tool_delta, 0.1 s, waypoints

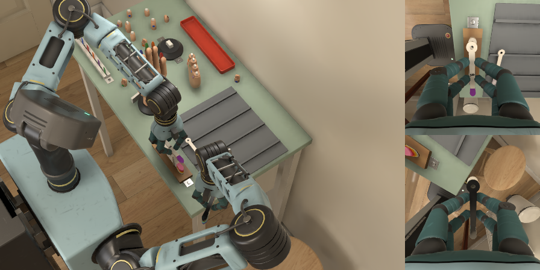R 19 1347 644, 0 100 0, 93 0 -36, 6, tips 18 -10 131, 19 12 131, -19 12 131, -19 -11 131. L -102 1363 825, 0 100 0, 82 0 57, 6, tips 19 10 132, 19 -12 132, -19 -11 131, -19 11 131. Base. Camera 2227, 0 85 53, 100 1 0

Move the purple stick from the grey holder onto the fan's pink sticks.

R500500500500500499494t500502500i500493497m500494498r500505498 L500499504500500503494t500495498i500508497m500505498r500495498 B500500500
